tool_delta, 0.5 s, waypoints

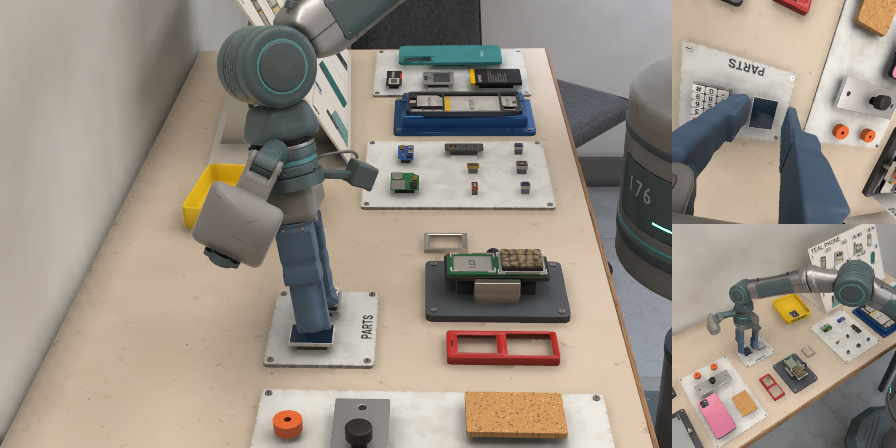R -42 603 916, 14 96 -25, -10 -23 -97, 42. Camera 652, -2 48 88, 100 3 0

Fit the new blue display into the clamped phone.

R500493518500499500500
